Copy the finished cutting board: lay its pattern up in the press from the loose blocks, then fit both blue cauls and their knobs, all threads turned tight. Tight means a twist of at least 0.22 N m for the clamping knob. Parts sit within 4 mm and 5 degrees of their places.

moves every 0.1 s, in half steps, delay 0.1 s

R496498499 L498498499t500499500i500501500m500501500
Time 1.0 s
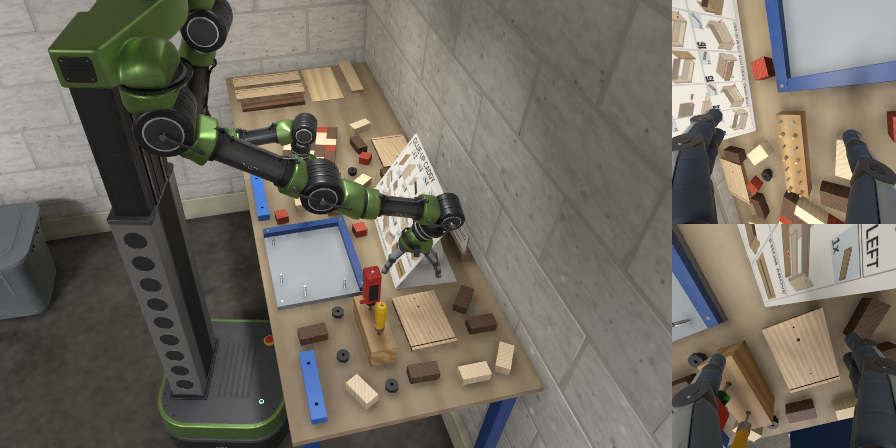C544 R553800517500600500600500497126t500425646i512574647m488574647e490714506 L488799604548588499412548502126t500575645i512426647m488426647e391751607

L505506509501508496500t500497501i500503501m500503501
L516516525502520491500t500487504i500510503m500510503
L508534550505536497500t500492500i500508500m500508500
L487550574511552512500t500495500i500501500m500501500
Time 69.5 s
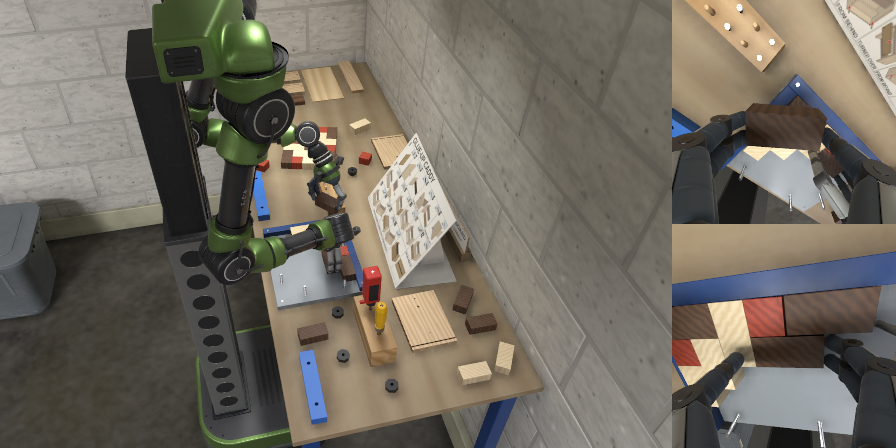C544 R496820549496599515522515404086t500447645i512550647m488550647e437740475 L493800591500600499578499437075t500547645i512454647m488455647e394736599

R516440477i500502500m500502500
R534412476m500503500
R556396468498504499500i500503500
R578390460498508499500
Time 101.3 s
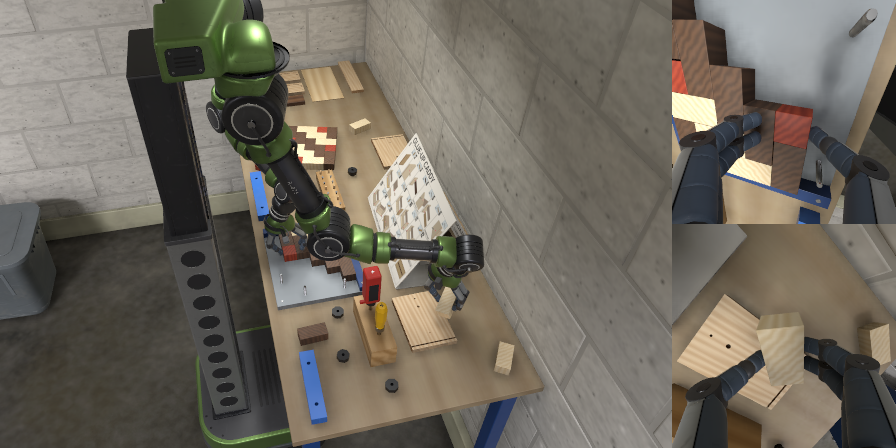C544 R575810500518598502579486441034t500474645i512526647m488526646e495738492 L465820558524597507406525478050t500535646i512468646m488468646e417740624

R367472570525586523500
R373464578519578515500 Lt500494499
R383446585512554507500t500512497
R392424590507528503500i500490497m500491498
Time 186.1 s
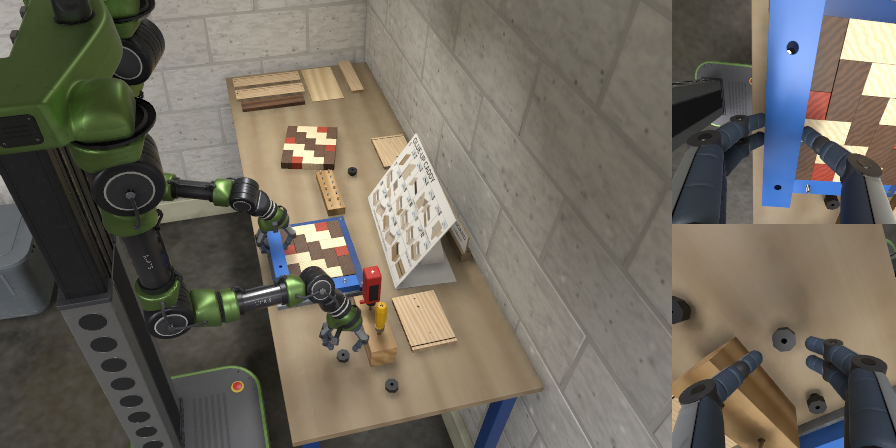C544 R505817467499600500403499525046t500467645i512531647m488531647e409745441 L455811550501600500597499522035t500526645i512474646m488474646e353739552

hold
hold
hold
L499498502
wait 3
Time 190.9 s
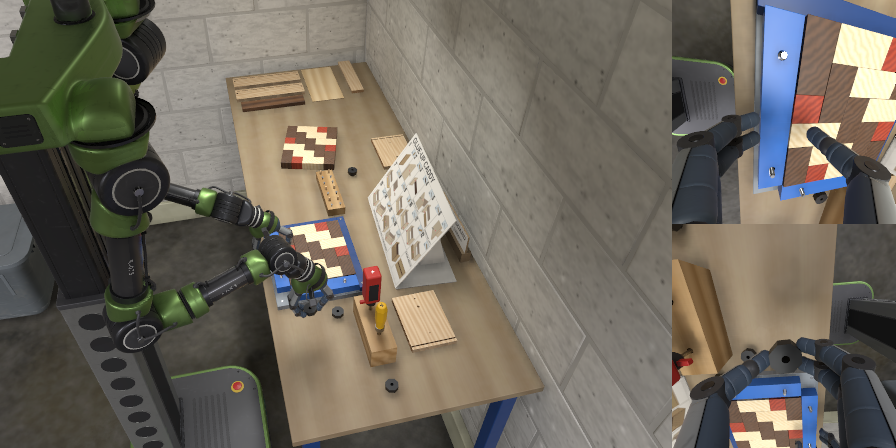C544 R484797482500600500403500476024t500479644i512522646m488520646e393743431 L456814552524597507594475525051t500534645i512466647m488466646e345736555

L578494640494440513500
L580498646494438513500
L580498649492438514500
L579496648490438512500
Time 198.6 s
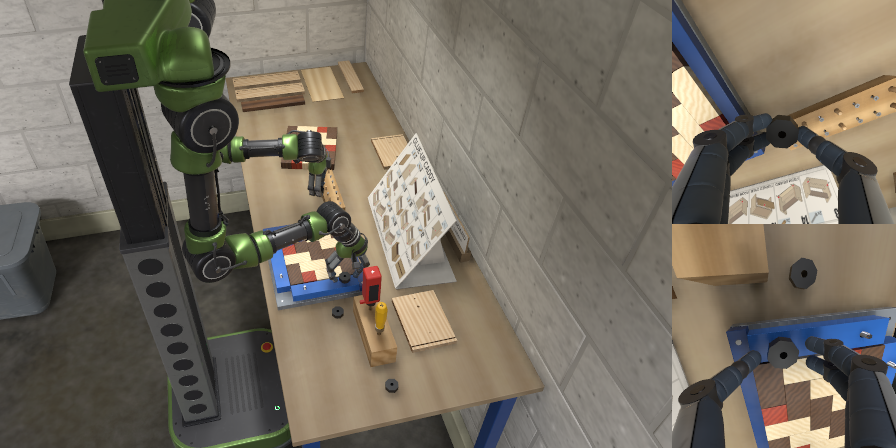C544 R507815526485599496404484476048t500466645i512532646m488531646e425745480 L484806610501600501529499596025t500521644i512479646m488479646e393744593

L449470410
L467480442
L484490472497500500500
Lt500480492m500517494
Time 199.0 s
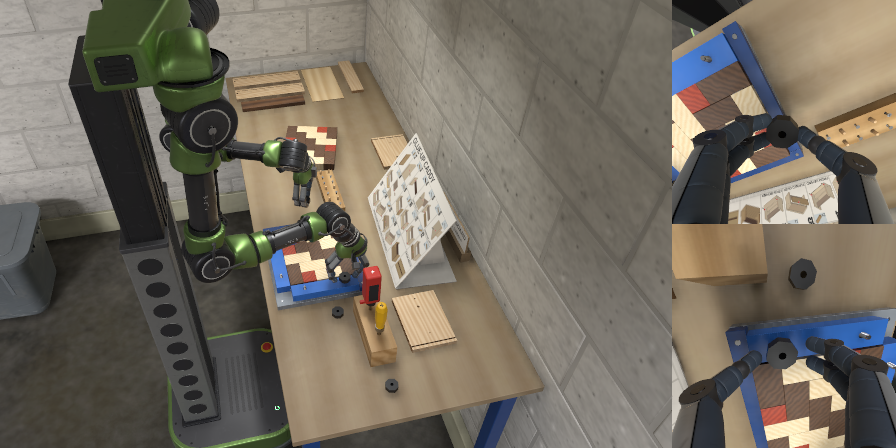C544 R507815526485599497404484476047t500467645i512532646m488531646e425745480 L475800593501600501530499596025t500521644i512479646m488479646e387742600

Lt500486495i500514495m500512496
Lt500486496
hold
Lt500485495
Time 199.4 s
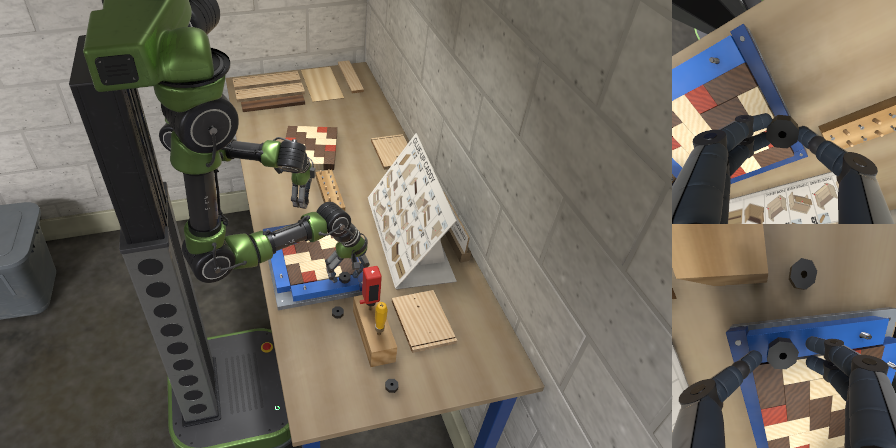C544 R507815526485599496404484476047t500467645i512532646m488531646e425745480 L474800592501600500529500596025t500521644i512479646m488479646e386742600

hold
Lt500485495i500513496
hold
R491498498
R484496495
R483496483
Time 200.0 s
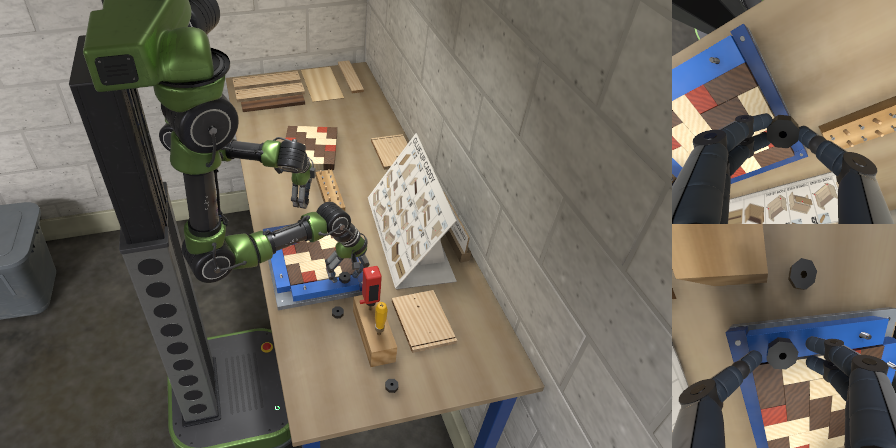C544 R506815526485599496404484476047t500467645i512532646m488531646e425745480 L474800592500600500529500596026t500522645i512479646m488479646e386742600

R485498470
R483500461
R473500460
R460500470
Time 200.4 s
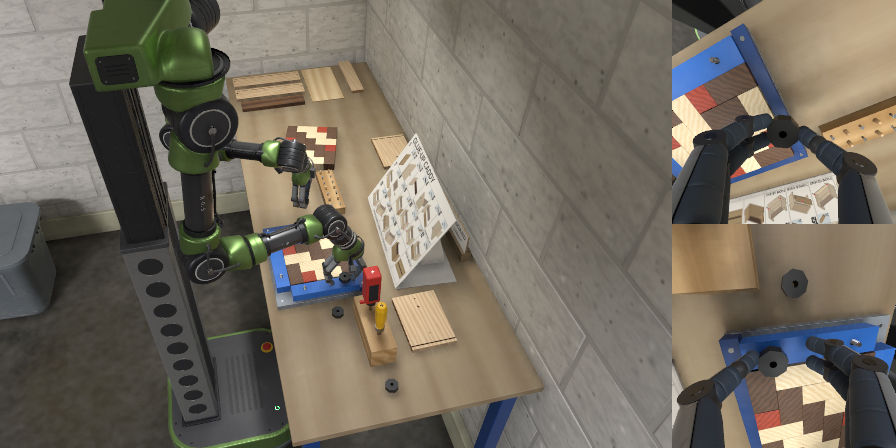C544 R504815522485599497404485476050t500464646i512532646m488531646e421744478 L474800592500600500529500596026t500522645i512479646m488479646e386742600

R447500486t500504500
R445500507t500505500 L496498499
R449500528
R470500547t500504499
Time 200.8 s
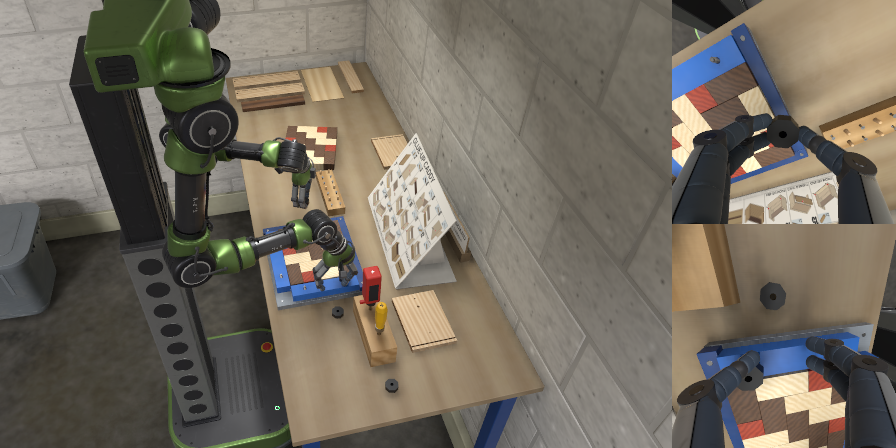C544 R497815518485599496404485477048t500466646i512532646m488531646e414742474 L474800591500600500529500596026t500522645i512479646m488479646e386742600

R489500558
R515500555t500499500
R533500542t500497501
R545500524
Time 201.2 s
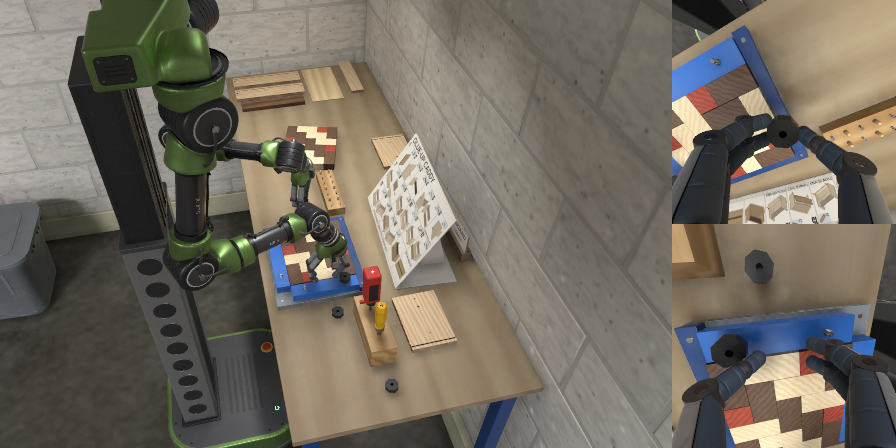C544 R493815527485599496404485476042t500472644i512532646m488531646e418743473 L474800592501600500529500596026t500522645i512479646m488479646e386742600

R549500503t500494501
R544500484t500493501
R536500468t500493501
R521502455
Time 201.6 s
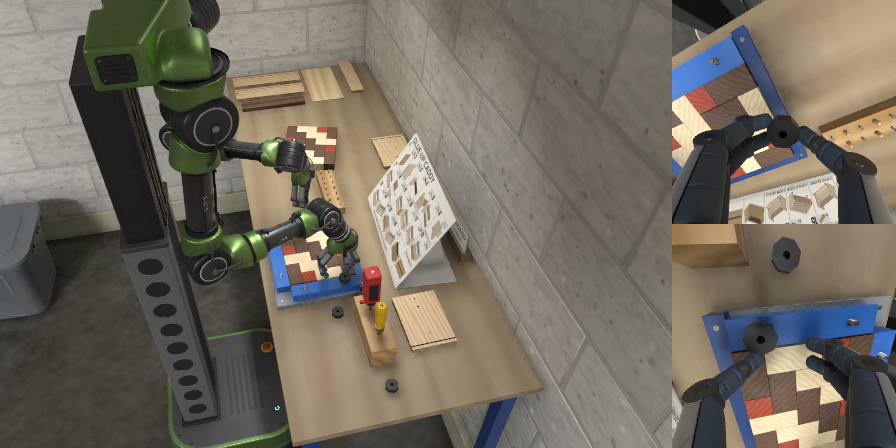C544 R501815530485599497404485476046t500468645i512532646m488531646e423744478 L474800592501600500529500596026t500522645i512479646m488479646e386742600

R508500452
R489500453 Lt500486495i500512496m500511496
R474500459t500502499
R460500470t500503499
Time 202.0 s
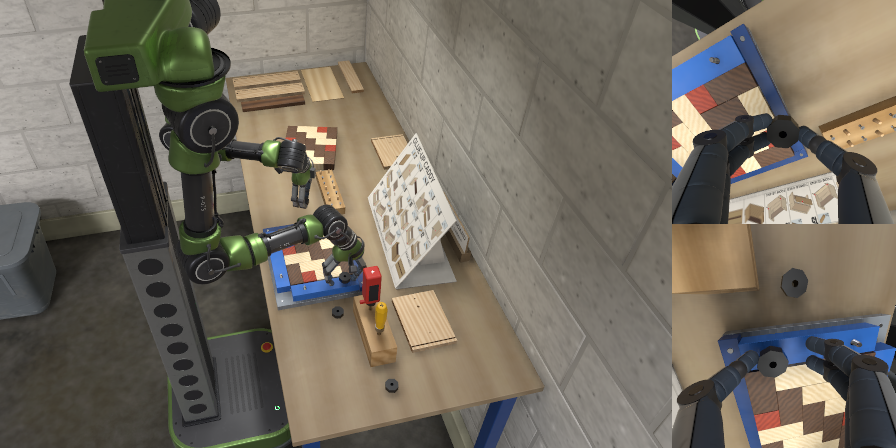C544 R504815522485599497404484476051t500463646i512532646m488531646e421744478 L474800592500600500529500596026t500522645i512479646m488479646e386742600

R449500487t500505499
R448498507
R452500528t500506499
R468498546t500505500
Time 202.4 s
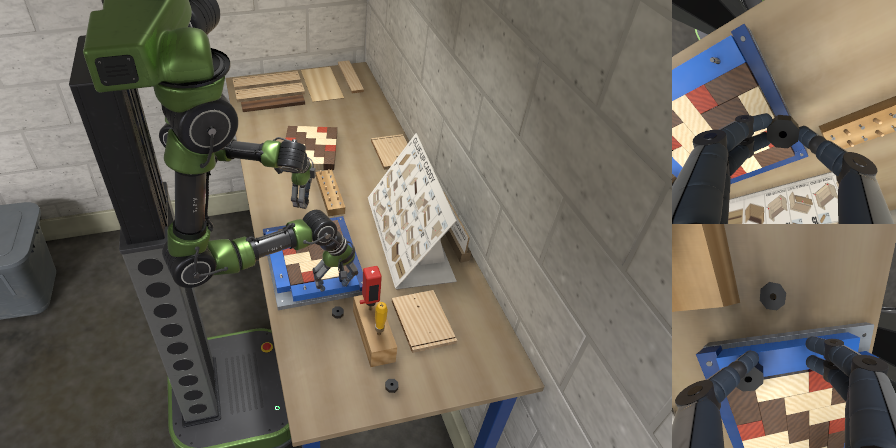C544 R497815518485599496404485477050t500464645i512532646m488531646e414742474 L474800592500600500529500596026t500522645i512479646m488479646e386742600

R489500558
R515500555
R535500546t500497501
R545500524t500496501
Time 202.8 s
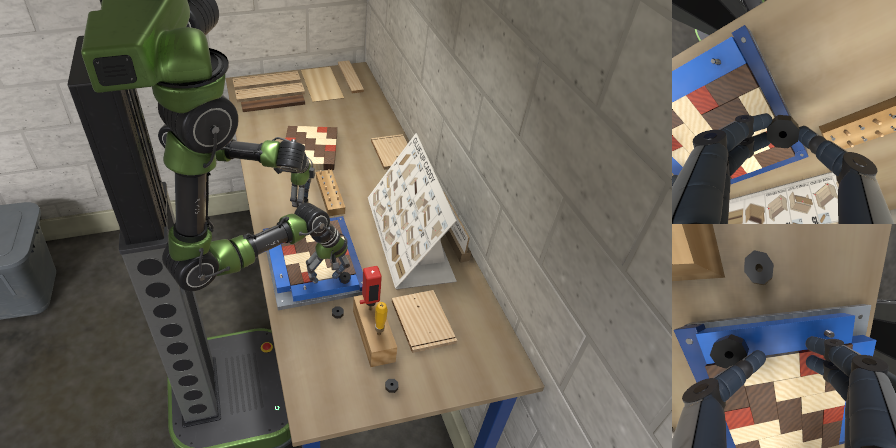C544 R493815527485599496404485477043t500472645i512532646m488531646e418743473 L474800592501600500529500596026t500522645i512479646m488479646e386742600

R550500505t500493501
R544500484t500492501
R538500469t500492501
R521502455
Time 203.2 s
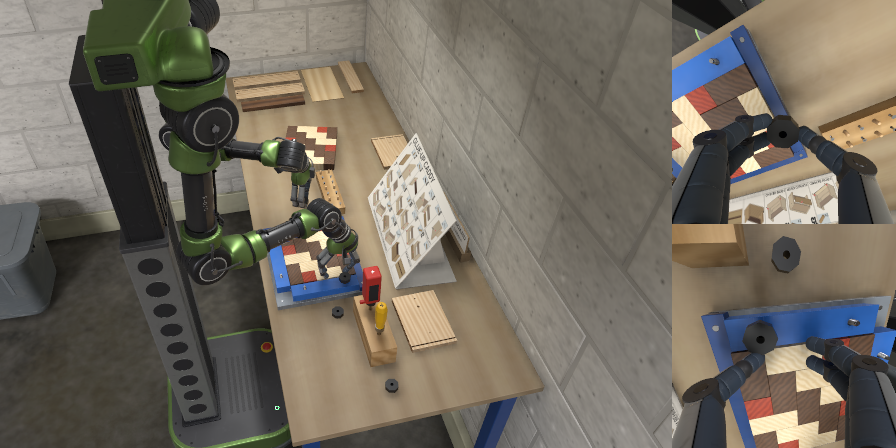C544 R501815530485599497404485476046t500468645i512532646m488531646e423744478 L474800592501600500529500596026t500522645i512479646m488479646e386742600

R508500452t500498500
R489498453t500501500
R474498459
R461500471t500503499
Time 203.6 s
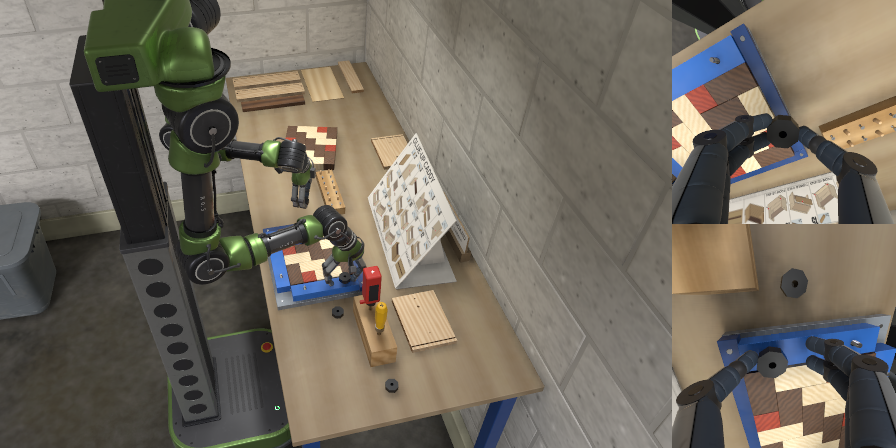C544 R504815522485599497404484476052t500463646i512532646m488531646e421744478 L474800592500600500529500596026t500522645i512479646m488479646e386742600

R450500488t500504499
R450500508t500505499
R452500528t500506499
R468500549t500505500
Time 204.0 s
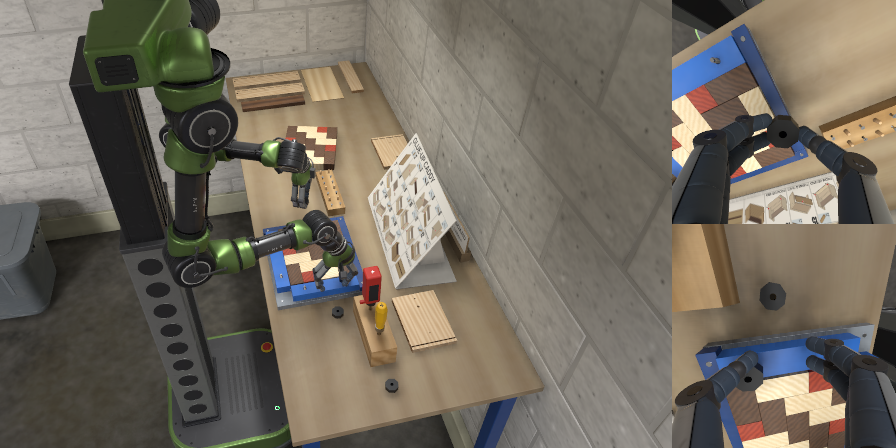C544 R497815518485599496404485477050t500464645i512532646m488531646e414742474 L474800592500600500529500596026t500522645i512479646m488479646e386742600

R488500560
R513500557
R535500546t500497501
R547500525t500495501
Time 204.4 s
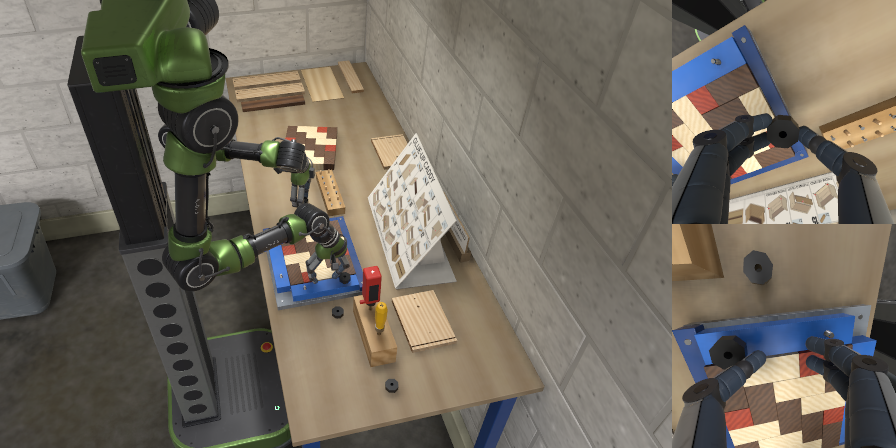C544 R493815527485599496404485477042t500472645i512532646m488531646e417743473 L474800592501600500529500596026t500522645i512479646m488479646e386742600

R550500505t500494501
R547500484t500493501
R542500470t500493501
R531498468
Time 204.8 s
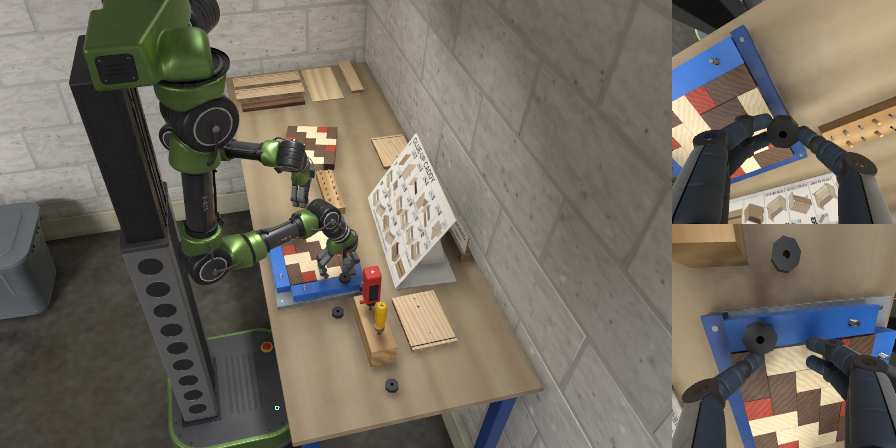C544 R501815530485599497404485476046t500468646i512532646m488531646e423744478 L474800592501600500529500596026t500522645i512479646m488479646e386742600

R522494482
R514494496t500501499
Rt500502499
hold
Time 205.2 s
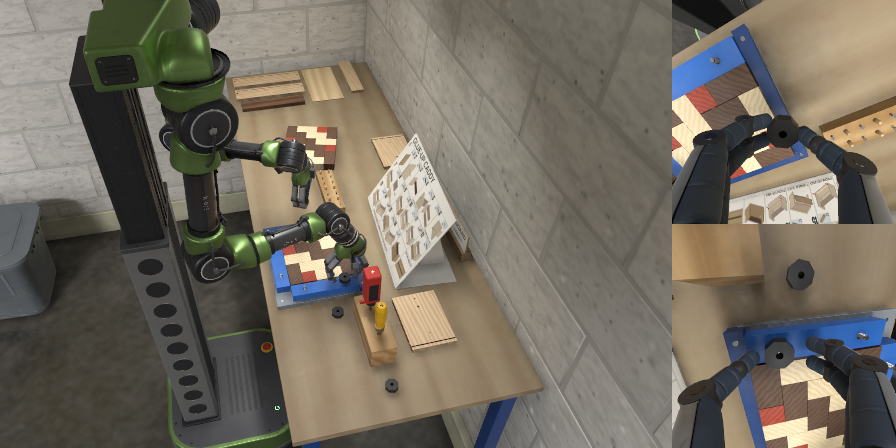C544 R506815526485599497404484476050t500464646i512532646m488531646e424744480 L474800592500600500529500596026t500522645i512479646m488479646e386742600

Rt500502500
hold
hold
hold
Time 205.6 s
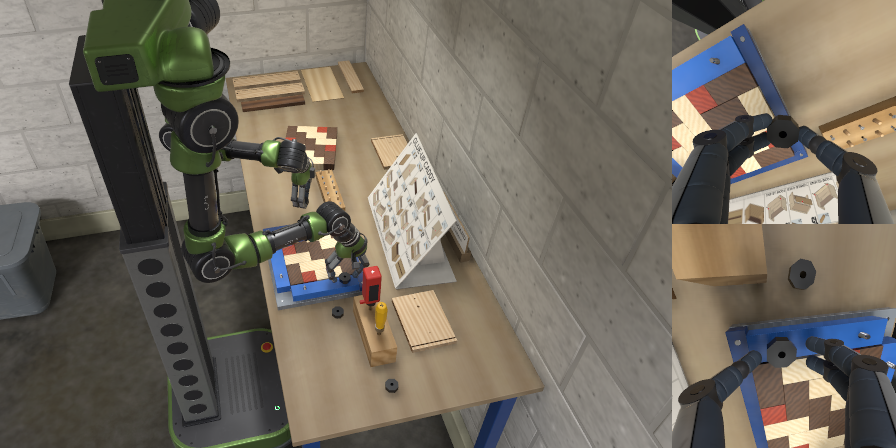C544 R507815526485599496404484476047t500467645i512532646m488531646e425745480 L474800592500600500529500596026t500522645i512479646m488479646e386742600

R491500498500502500500
R484502495500506500500
R481502482
R485502467
R480500461
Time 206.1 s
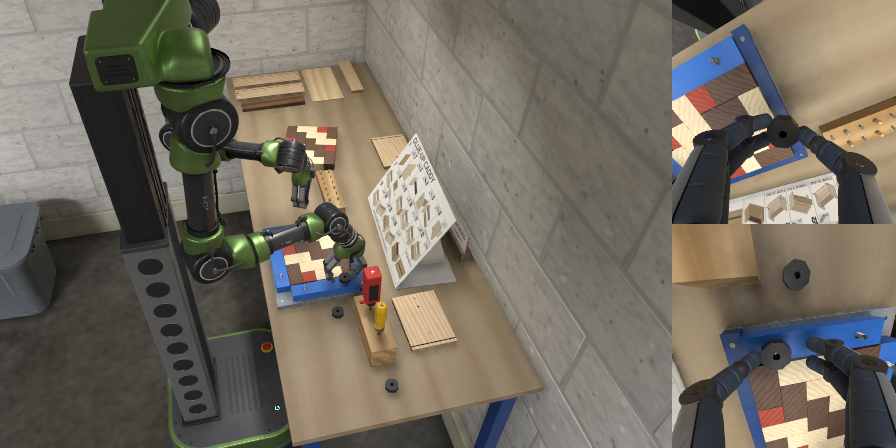C544 R505815525485599497404484479048t500466645i512532646m488531646e423744479 L474800592500600500529500596026t500522645i512479646m488479646e386742600

R469502462
R454500474
R448500489t500505499
R446500513
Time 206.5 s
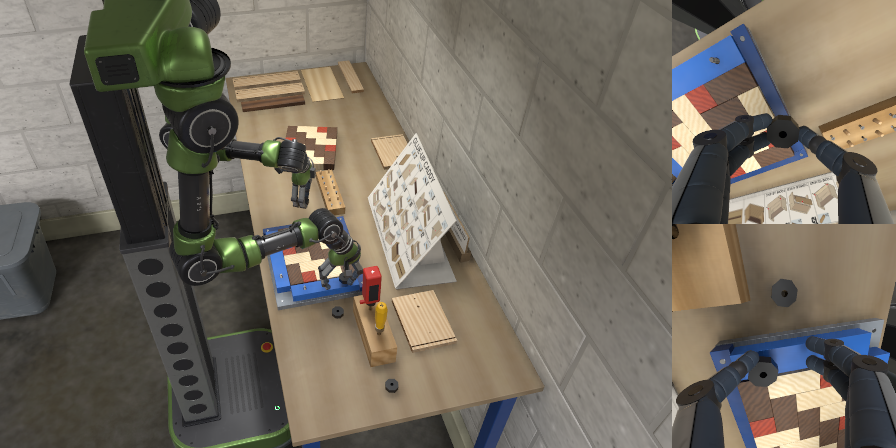C544 R501815519485599497403485479051t500463646i512532646m488531646e417743476 L474800592500600500529500596026t500522645i512479646m488479646e386742600

R455500533t500506499
R474500551
R496500556t500500501
R520500552
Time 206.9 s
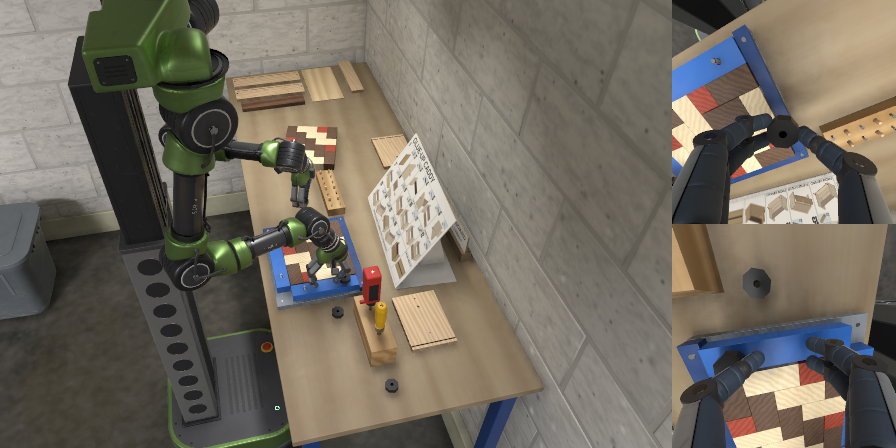C544 R493815523485599497403485479044t500470644i512532646m488531646e415742472 L474800591501600500529500596026t500522645i512479646m488479646e386742600

R537500537t500497501
R547500518t500495501
R548500498t500494501
R542500480500500500500t500493501
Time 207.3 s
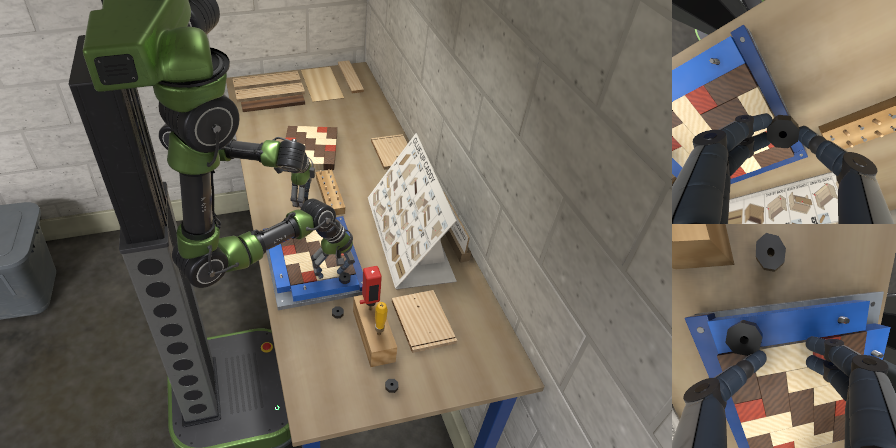C544 R498815530485599497404484479042t500472645i512532646m488531646e422744476 L474800592501600500529500596026t500522645i512479646m488479646e386742600

R533500465t500494501
R519500454t500496500
R503500451t500499500
R485500452t500501500
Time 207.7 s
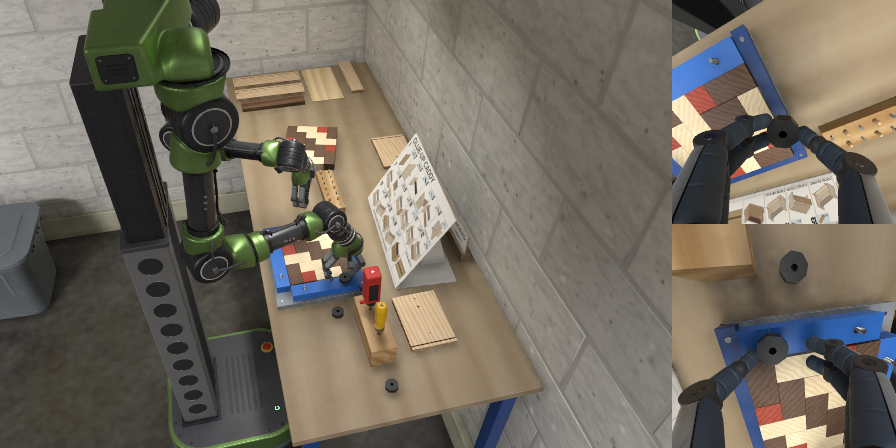C544 R504815526484599497404484478051t500464646i512532646m488531646e423744479 L474800592500600500529500596026t500522645i512479646m488479646e386742600

R470500461t500502500
R457500473t500503499
R448500491t500505499
R447500511t500506499
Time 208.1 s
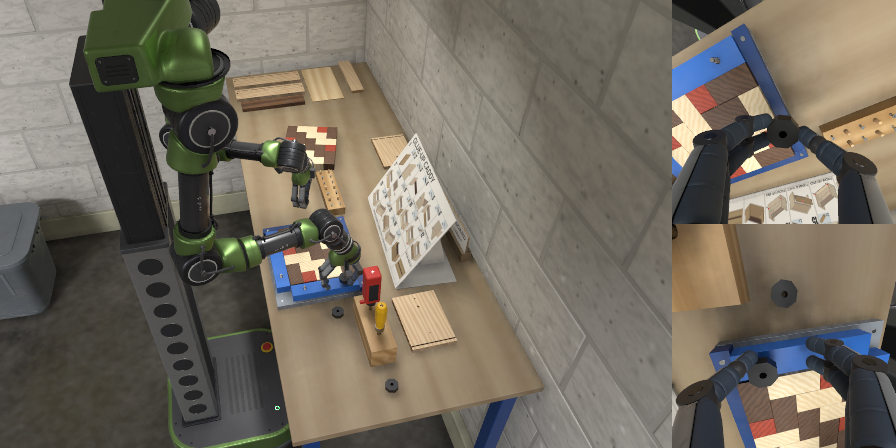C544 R501815519485599497404484479052t500462646i512532646m488531646e417743476 L474800592500600500529500596026t500522645i512479646m488479646e386742600

R454500532t500507499
R473498550
R494498559t500501500
R519500553
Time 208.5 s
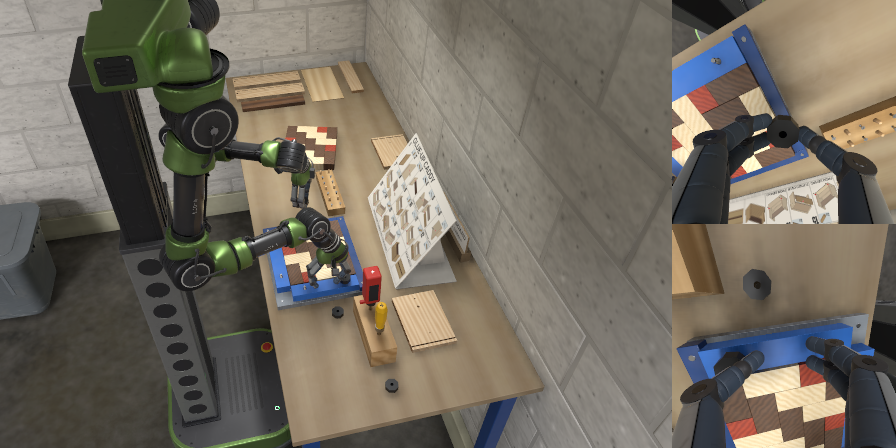C544 R493815522485599497403484479044t500471645i512532646m488531646e415742472 L474800591501600500529500596026t500522645i512479646m488479646e386742600

R536500542t500497501 Li500513495m500512496
R550500527t500496501
R556500514501496498500t500498501
R554508487505482484500t500496501i500498500m500499500
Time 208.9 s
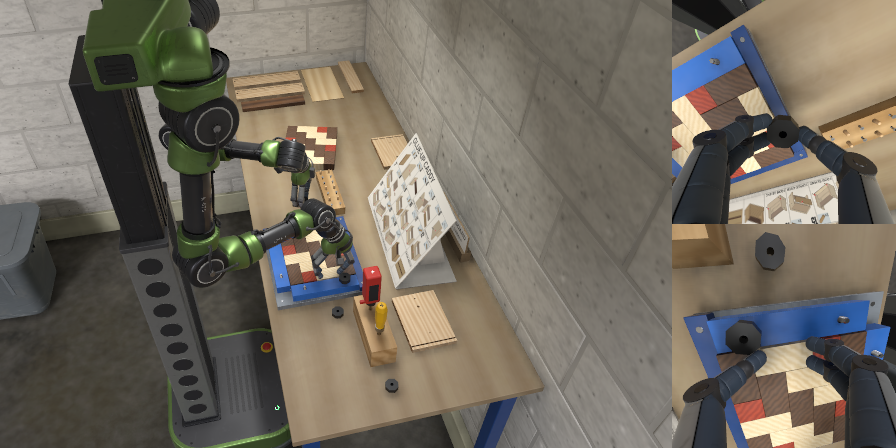C544 R498815531485599496404484479042t500472645i512532646m488531646e422744476 L474800592501600500529500596026t500522645i512479646m488479646e386742600

R543514465509468469500t500504500i500496500m500496500
R526514464508472471500t500505500i500495500
R509506479505484484500t500509500i500492500m500492500
R502500494502494494500t500505500i500490500m500490500
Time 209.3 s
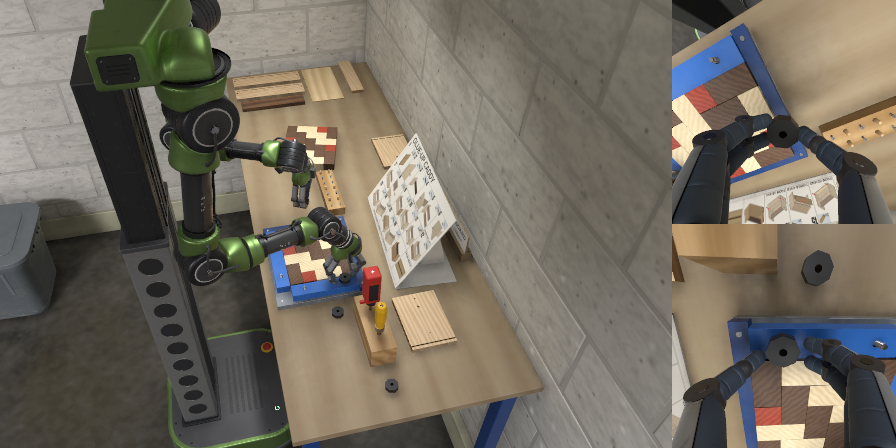C544 R507818527497600499406497465040t500472645i512529646m488529646e420744477 L474800592500600500529500596026t500522645i512479646m488479646e386742600

R498500499501504498500t500505500i500495500m500496500
R498500499500534500500t500499500i500495500m500496500
R498502499500566500500t500506498i500497499
R498502499498592499500t500516494i500489497m500490497
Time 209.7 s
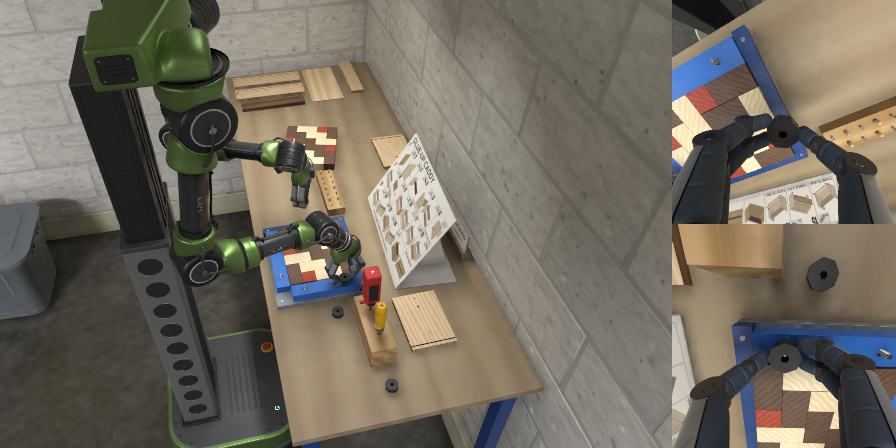C544 R507818526499600500405499468029t500476646i512522647m488522646e419743476 L474800592501600500529500596026t500522645i512479646m488479646e386742600

R498500499498604499500t500524490i500485494m500485494
R498498499498608499500t500524490i500485495m500483494
R500498500498610499500t500524490i500485495m500482494
R500498500498610499500t500524490i500484494m500482493
